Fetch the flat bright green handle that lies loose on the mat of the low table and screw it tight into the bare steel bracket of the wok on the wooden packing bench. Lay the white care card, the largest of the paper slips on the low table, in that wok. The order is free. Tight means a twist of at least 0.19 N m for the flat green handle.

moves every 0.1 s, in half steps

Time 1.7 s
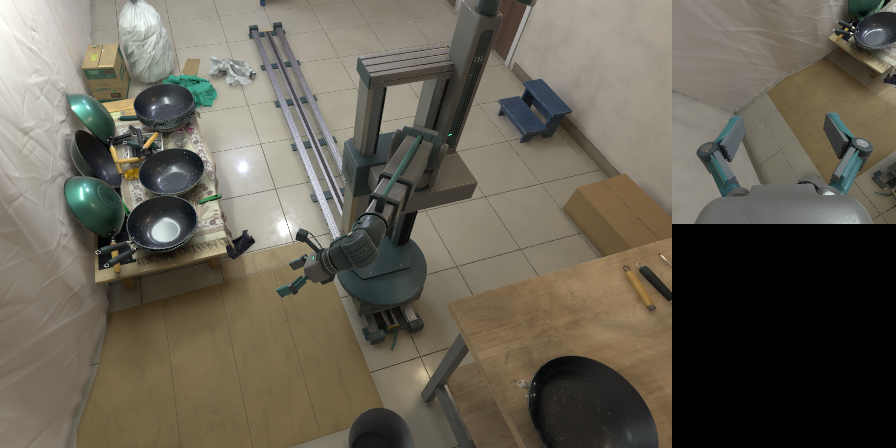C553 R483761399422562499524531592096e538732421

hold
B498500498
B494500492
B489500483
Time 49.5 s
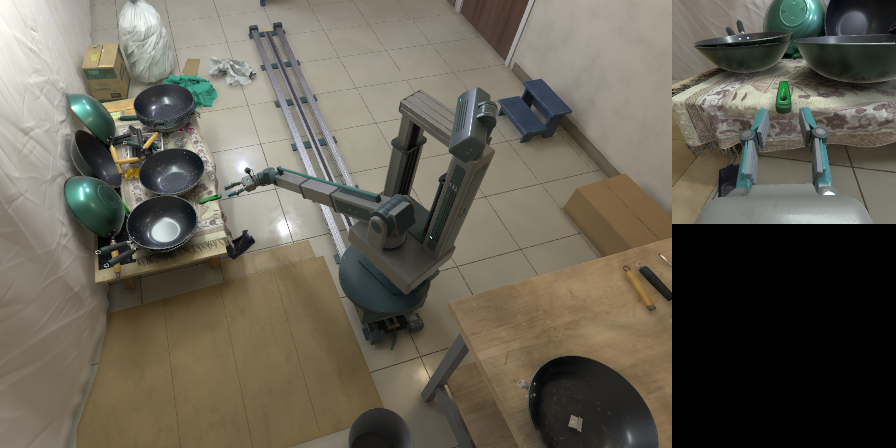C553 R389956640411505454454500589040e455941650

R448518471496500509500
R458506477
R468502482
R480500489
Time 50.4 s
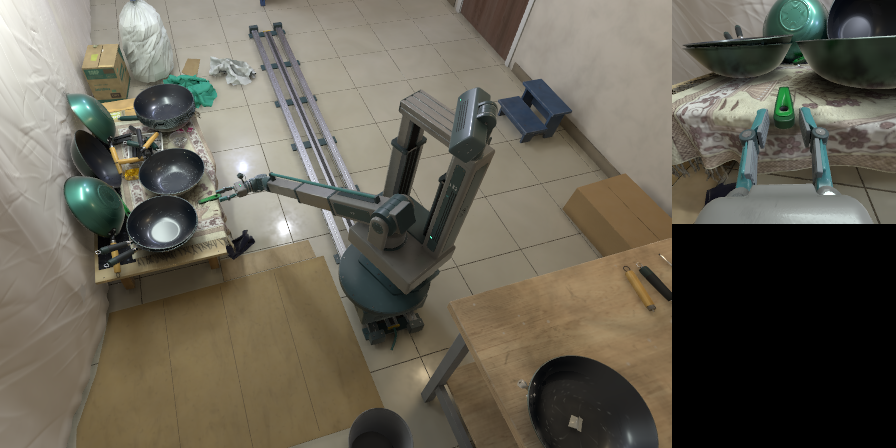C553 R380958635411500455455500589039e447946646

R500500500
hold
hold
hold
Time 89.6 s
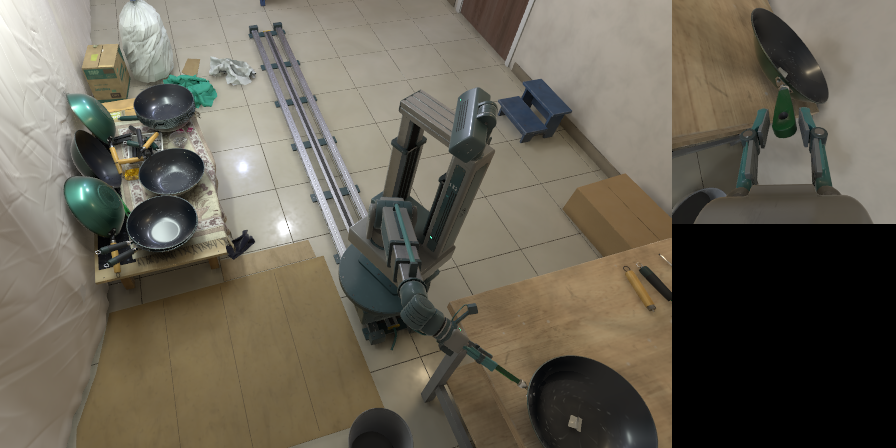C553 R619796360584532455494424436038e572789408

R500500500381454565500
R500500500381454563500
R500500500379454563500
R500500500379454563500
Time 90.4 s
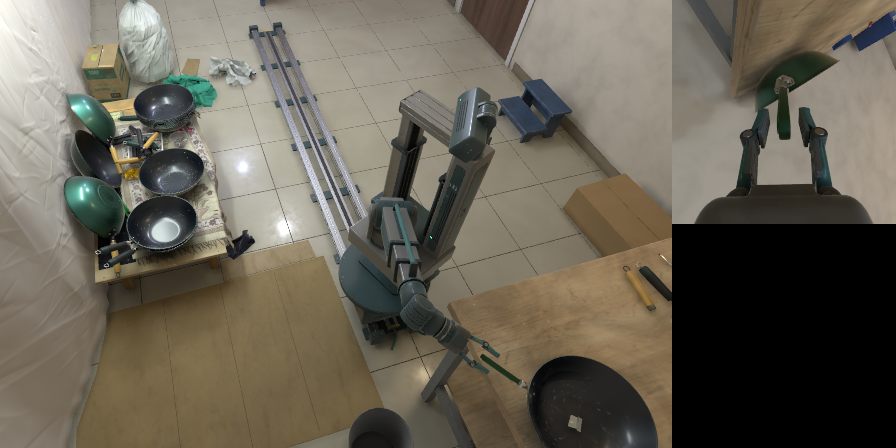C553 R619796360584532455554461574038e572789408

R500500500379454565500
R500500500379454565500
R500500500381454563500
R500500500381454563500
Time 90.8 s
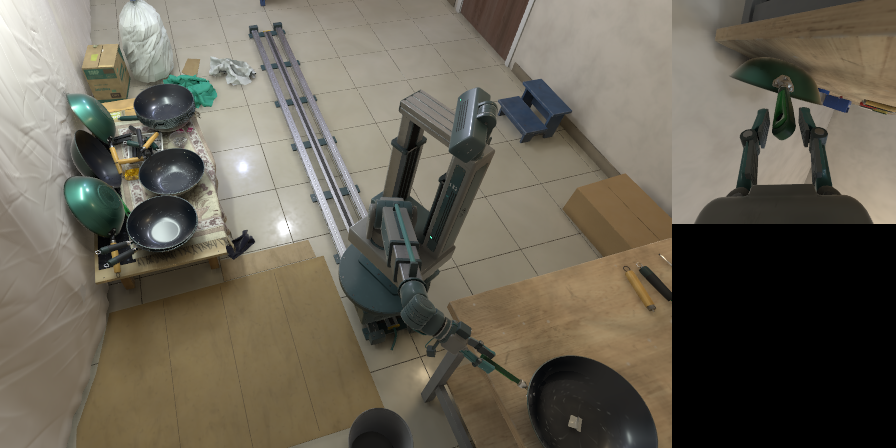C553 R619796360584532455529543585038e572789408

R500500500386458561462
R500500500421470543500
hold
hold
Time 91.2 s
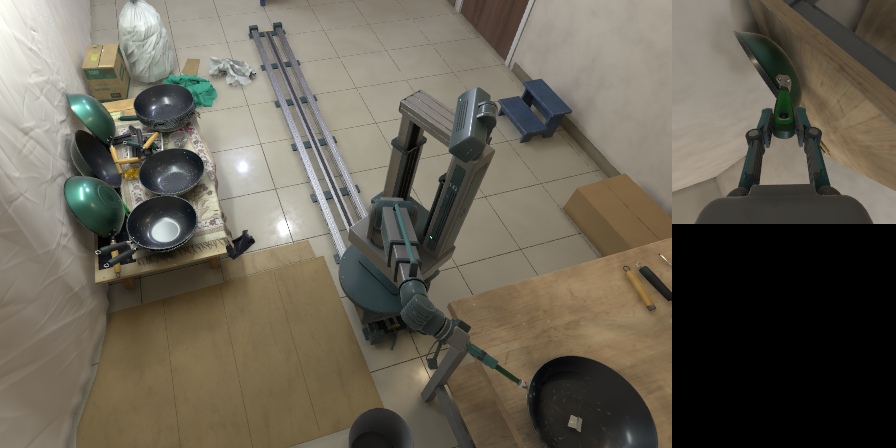C553 R619796360583532455496584554027e572789408

R500502500498500501500
hold
R500502500507502496500
R499500498542516478500
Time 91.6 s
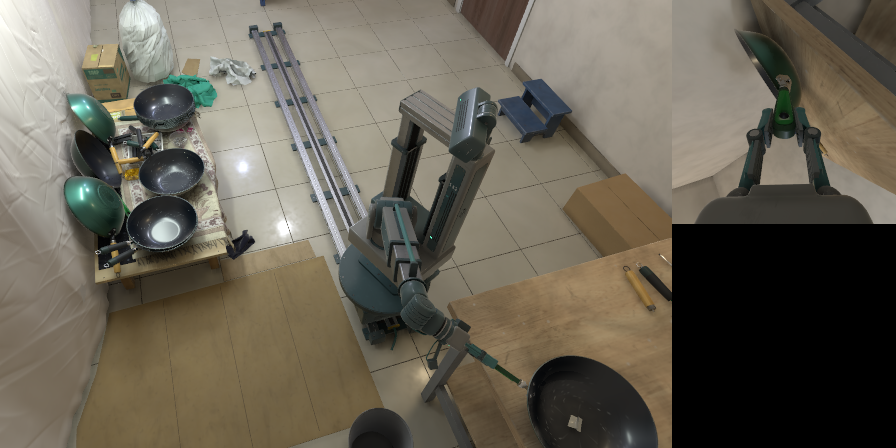C553 R619796360584532455497584554026e572789408

R501500498581530456500
R502500499608540442500
R502500499617544438500
R500502500619546437500
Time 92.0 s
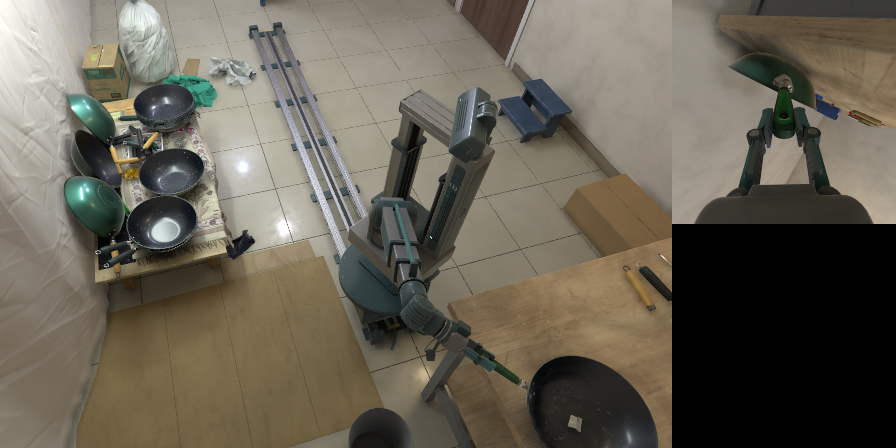C553 R619796360584532455532538587026e572789408

R500502500619546437500
R500502500621546437500
R502500499621544437500
R502500499621544437500
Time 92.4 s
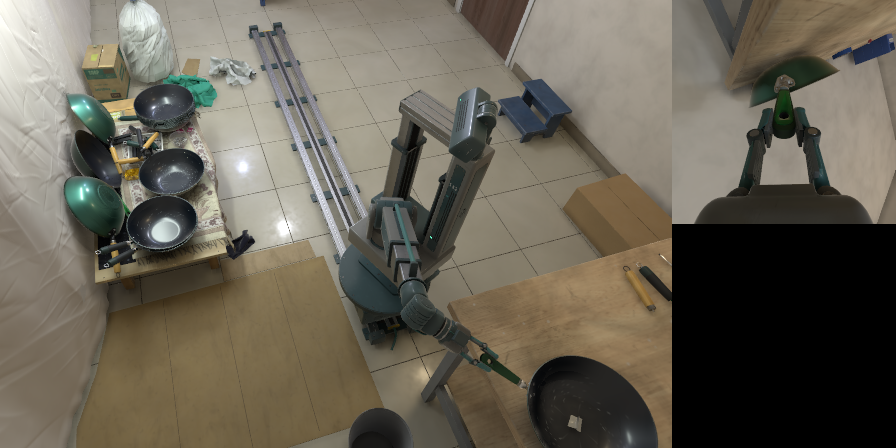C553 R619796360583532455555456571026e572789408

R502500499619544437500
R502502499621544435500
R500502500621544435500
R502502499621546435500
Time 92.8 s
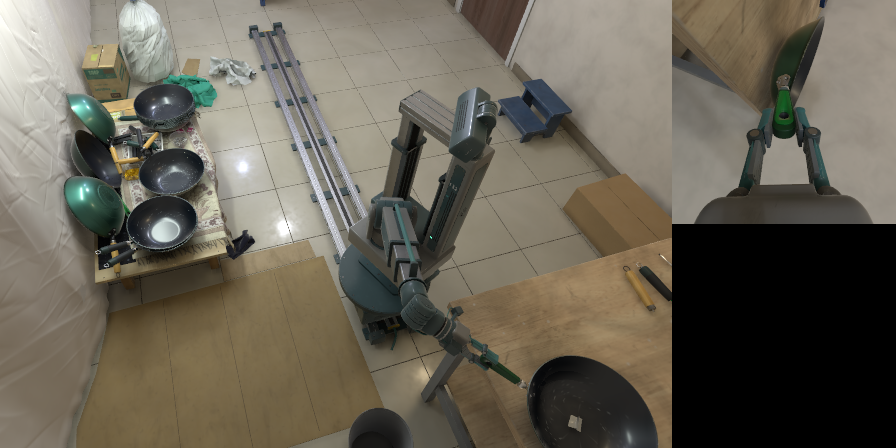C553 R619796360583532455537407503026e572789408

R502500499619546435500
R502500499619546435500
R502500499621546435500
R501502498621546435500
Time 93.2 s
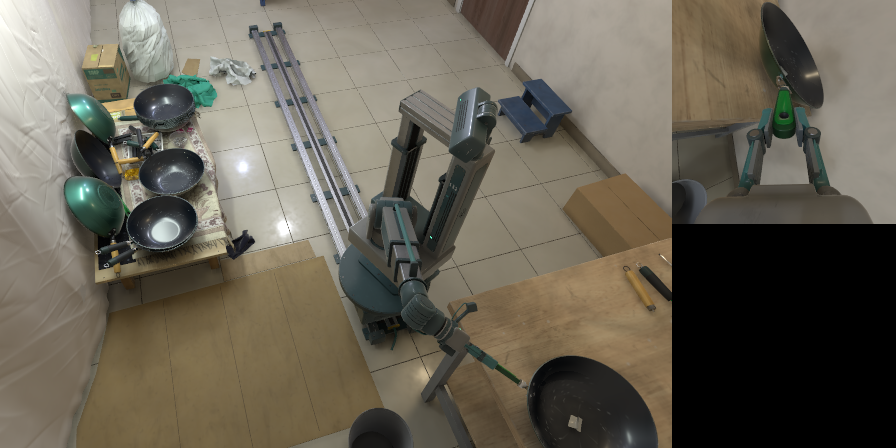C553 R619796360583532455491427432026e572789408

R502502499619546435500
R500502500619544435500
R502502499621546435500
R502502499621546437500
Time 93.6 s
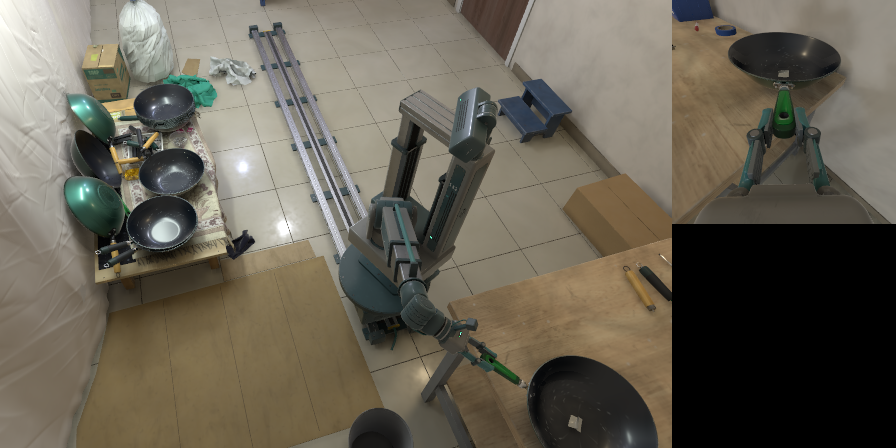C553 R619796360584532455452501412026e572789408

R502500499614542441512
R502502499580528459500
R502502499540514478500
hold
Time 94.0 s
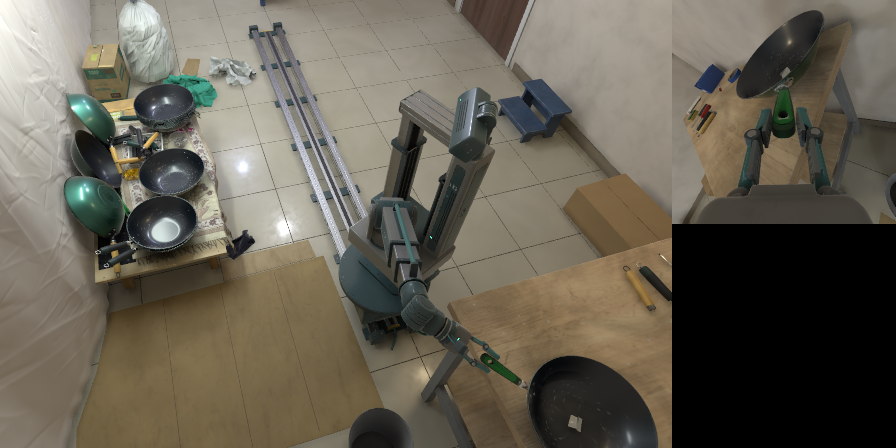C553 R619796360584532455445557439036e572789408

hold
hold
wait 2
R498500501458484522500
R498500501417468544500
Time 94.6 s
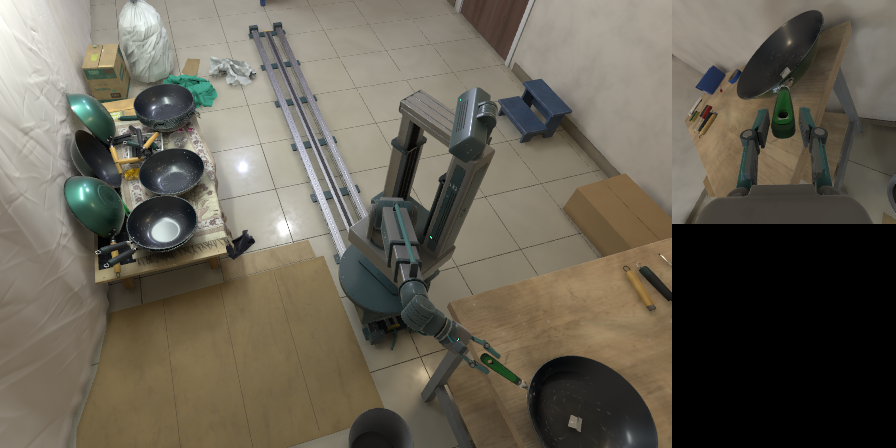C553 R619796360584532455445552435038e572789408

R500500500388458559500
R500500500383456562500
R500500500381456563500
R500500500381454565500
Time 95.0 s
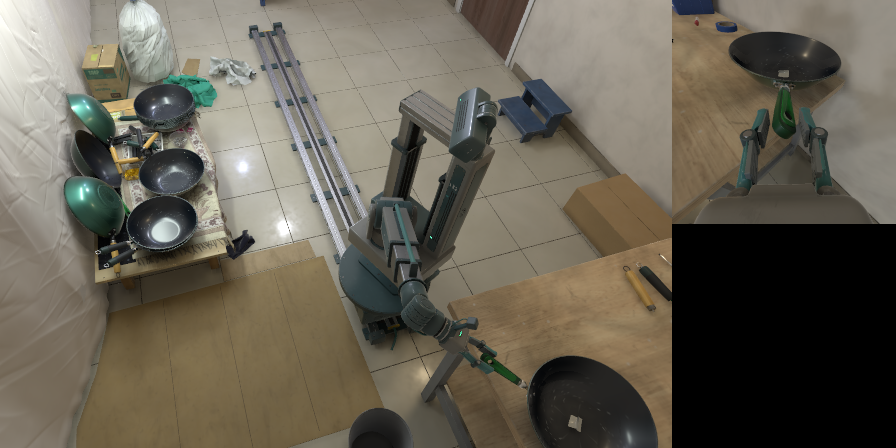C553 R619796360584532455462475411038e572789408

R500500500379454565500
R500500500379454565500
R500500500379454563500
R500500500381454563500
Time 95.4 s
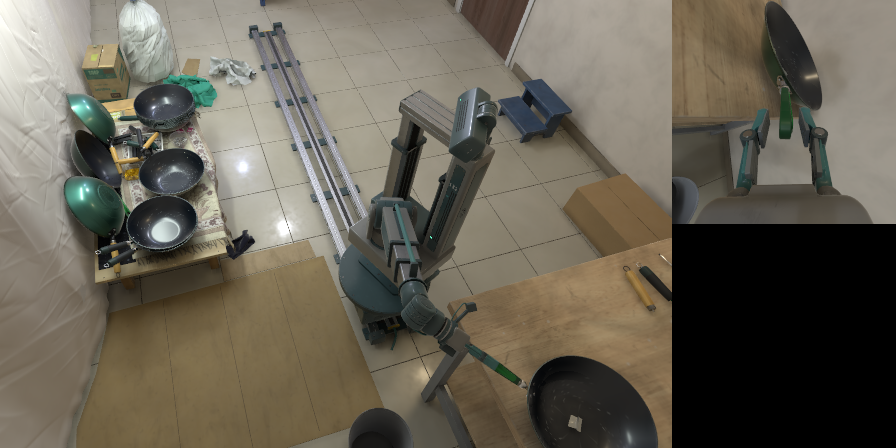C553 R619796360584532455507413451038e572789408

R500500500381454563500
R500500500381454563500
R500500500379454565500
R500500500379456565500
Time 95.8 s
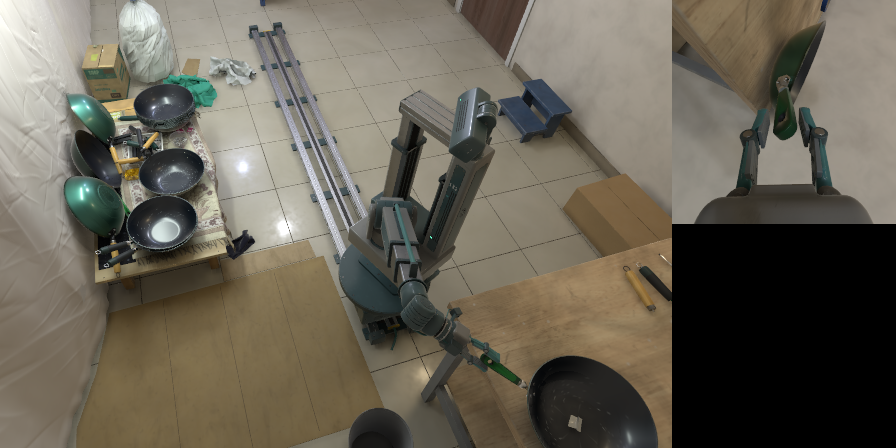C553 R619796360584532456546416527038e572789408

R500500500379456563500
R500500500381454563500
R500500500381454565500
R500500500381454565500
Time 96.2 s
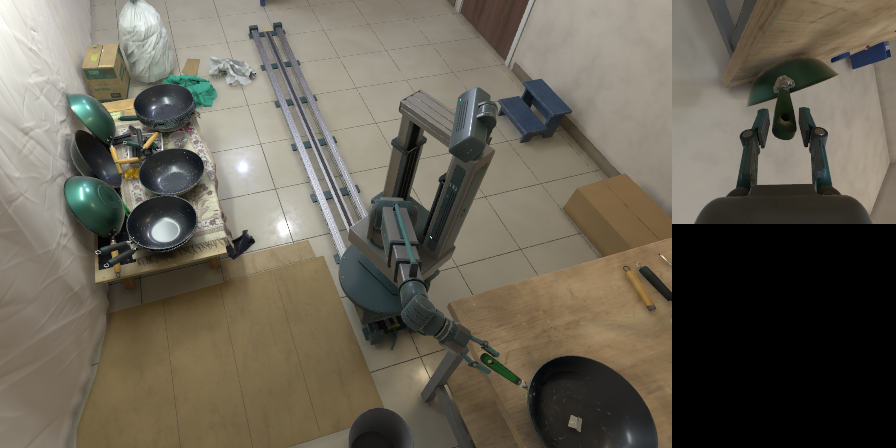C553 R619796360584532455552481583038e572789408

R500500500379454563500
R500500500379454563500
R500500500379454563500
R500500500388458561462
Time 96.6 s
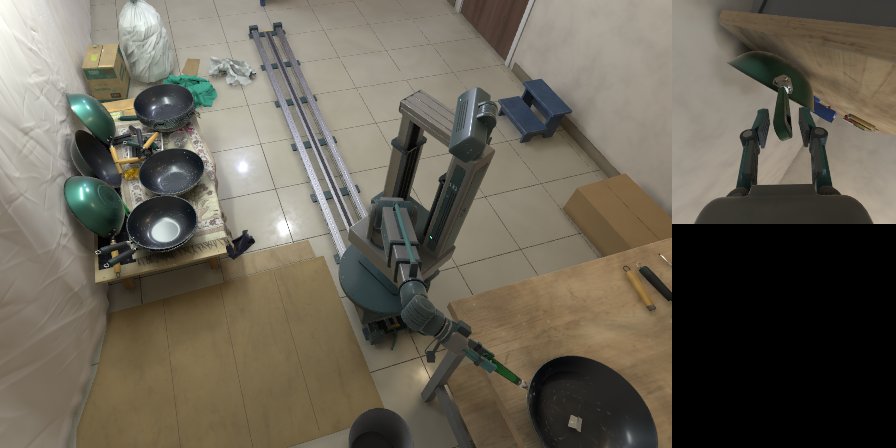C553 R619796360584532455518561577038e572789408

R500500500422470541500
R500500500460486522500
hold
hold
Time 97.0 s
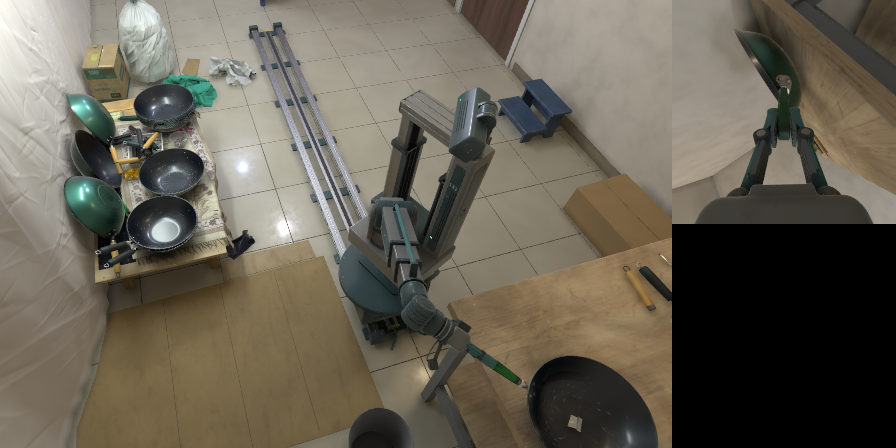C553 R619796360583532455496585553012e572789408

hold
R500500500507502496500
R500500500542516478500
R500500500581530456500
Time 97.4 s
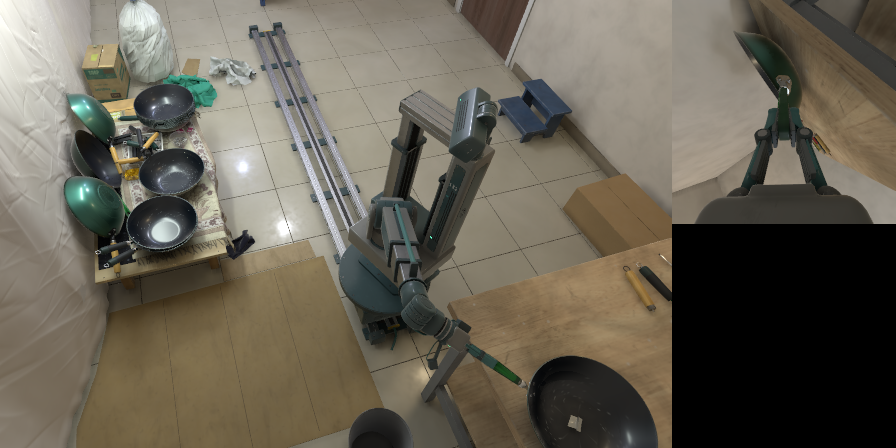C553 R619796360583532455501581559012e572789408

R500500500608540442500
R500500500617544438500
R500500500619544437500
R500500500621544435500
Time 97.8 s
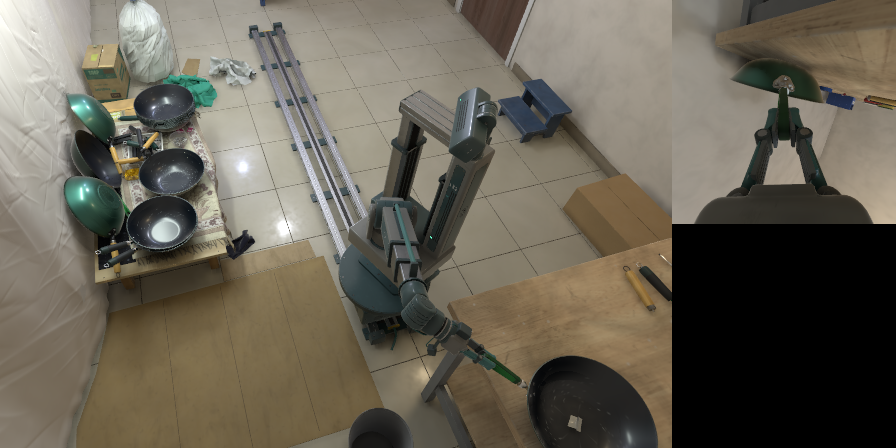C553 R619796360583532455541518589012e572789408

R500500500621546435500
R502500499621546437500
R502500499621544437500
R499500498621544435500
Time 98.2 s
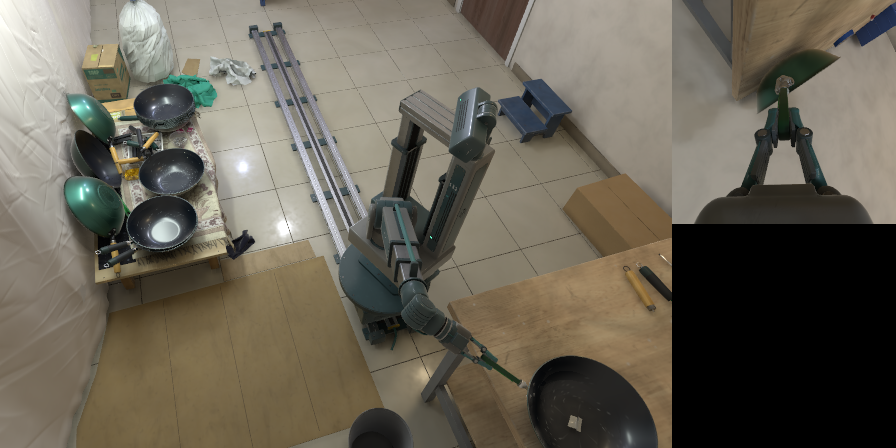C553 R619796360583532455555439557012e572789408

R500500500621544435500
R500500500621544437500
R502502499621544437500
R500502500621544435500
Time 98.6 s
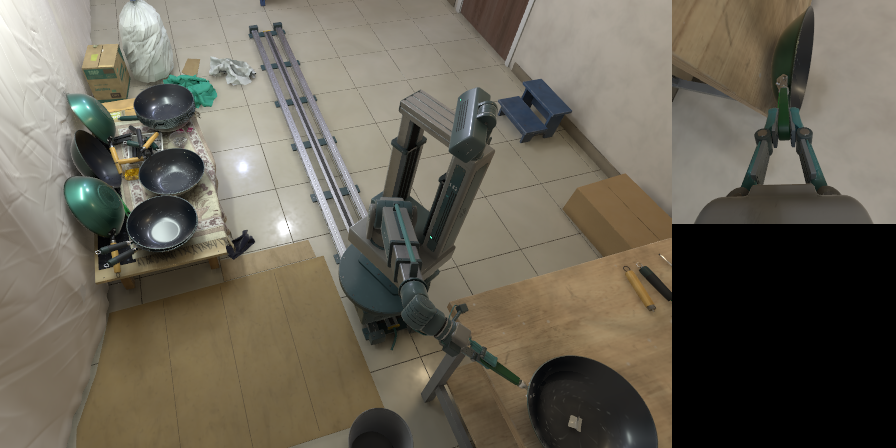C553 R619796360583532455527405483012e572789408

R500502500621544435500
R502502499621544435500
R502500501619544437500
R502500501619544437500
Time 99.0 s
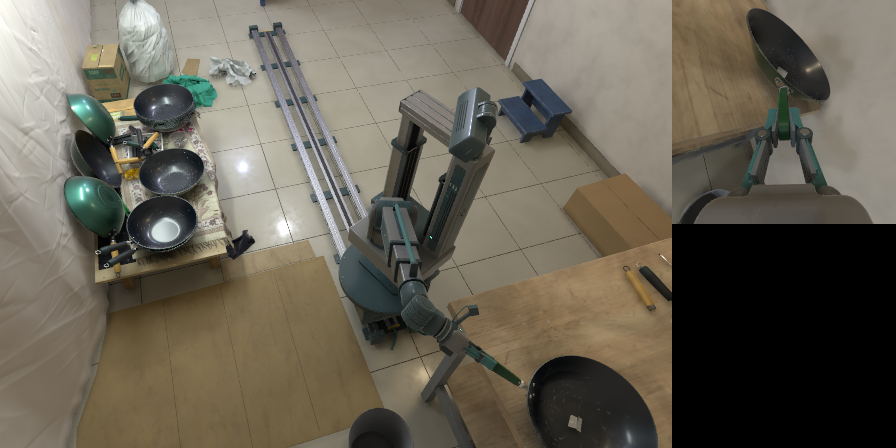C553 R619796360583532455479442421012e572789408

R502500499621544435500
R502502499621544435500
R502502499621544435500
R502502499614542439526
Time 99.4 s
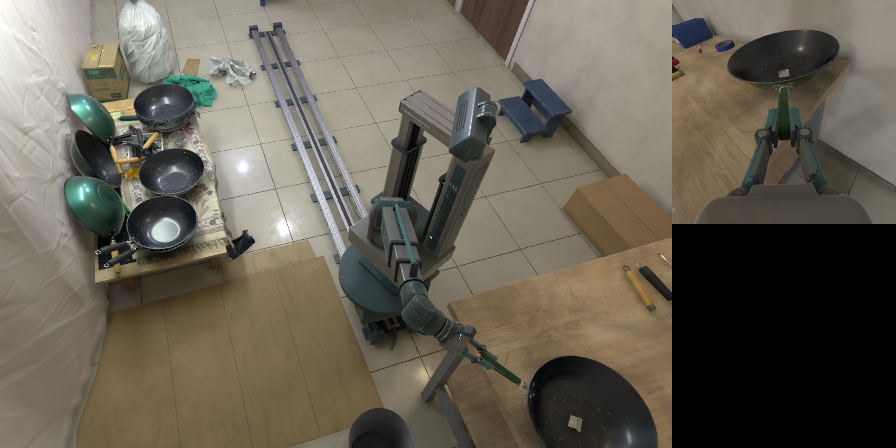C553 R619796360583532455447522418012e572789408

R502502499579530457500
R502502499540514478500
R500500500
hold
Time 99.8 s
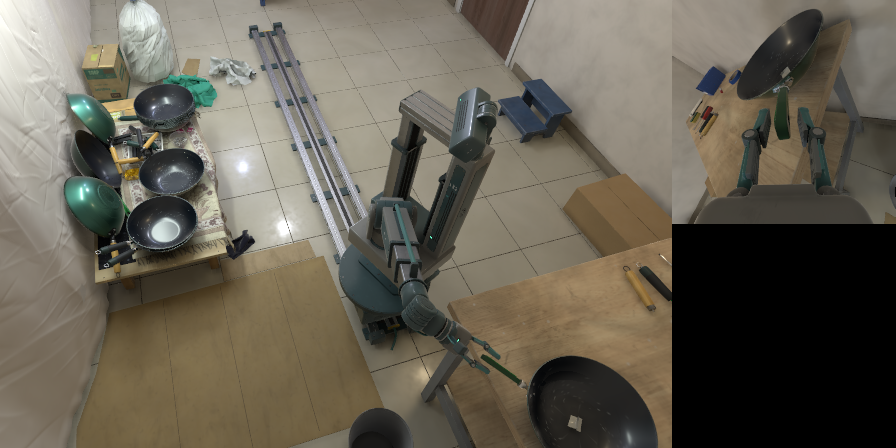C553 R619796360584532455446558439038e572790408

hold
hold
hold
R500500500458484522500
R500500500417468544500
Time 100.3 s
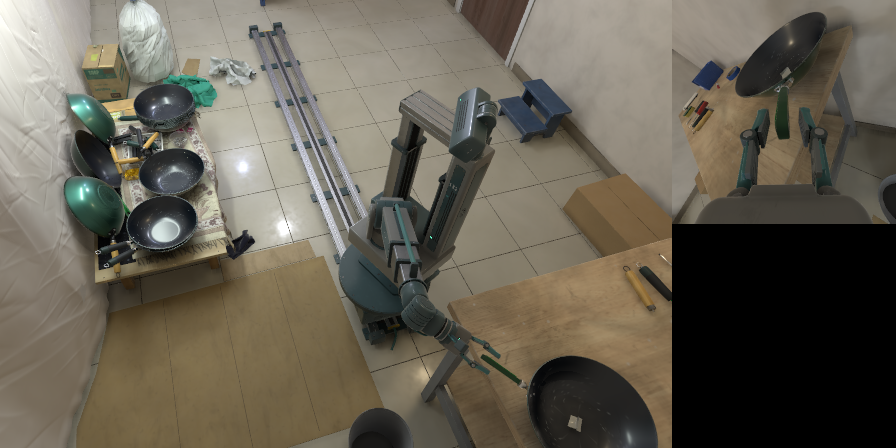C553 R619796360584532455445545429038e572789408

R500500500388458559500
R500500500383456562500
R500500500381456563500
R500500500381454563500
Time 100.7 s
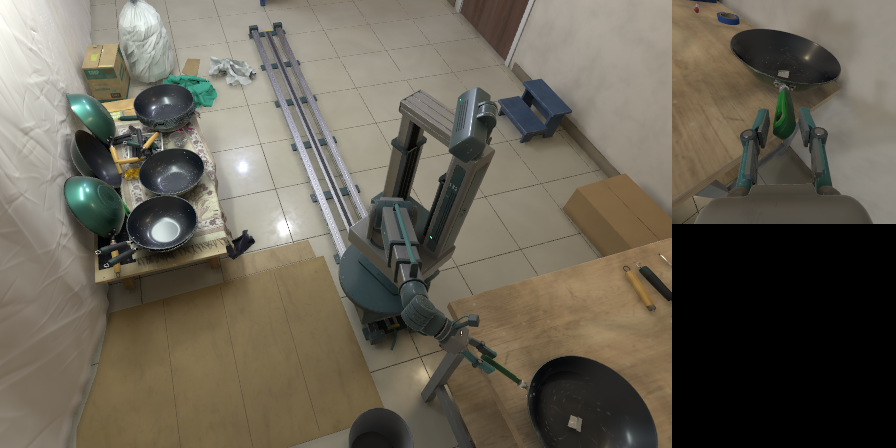C553 R619796360584532455466465413038e572789408

R500500500379454565500
R500500500379454565500
R500500500379454563500
R500500500381454563500
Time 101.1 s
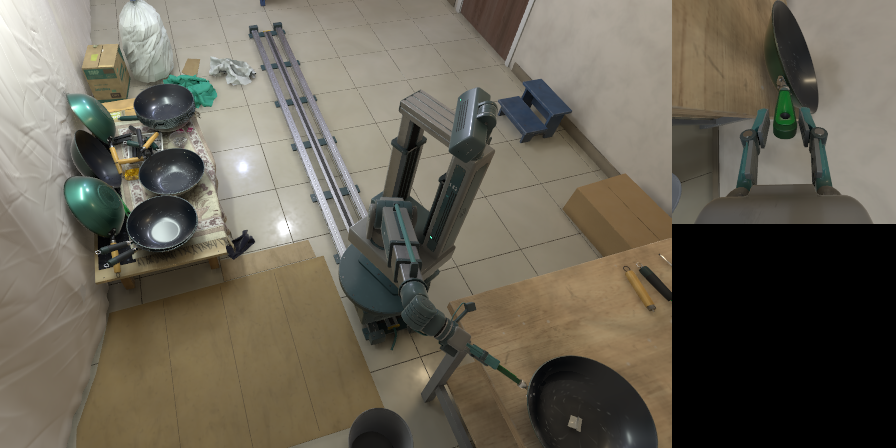C553 R619796360584532455513409460038e572789408

R500500500381454563500
R500500500381456563500
R500500500379456563500
R500500500379454565500
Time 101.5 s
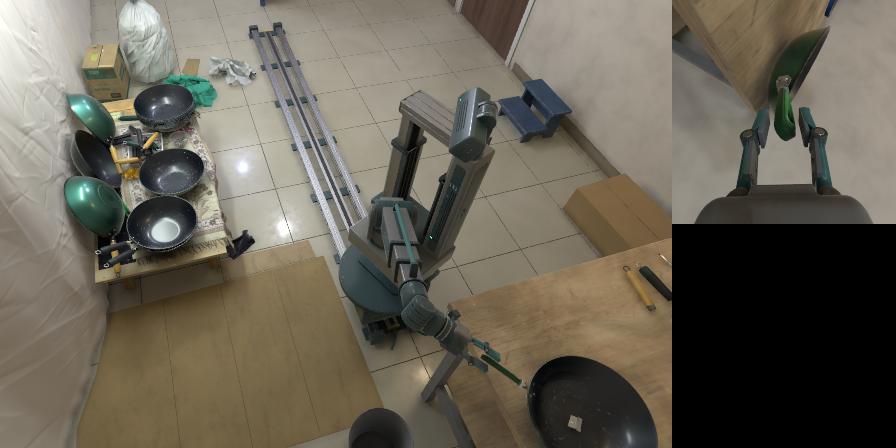C553 R619796360584531455549421537038e572790408

R500500500379454565500
R500500500381454565500
R500500500381454563500
R500500500381454563500
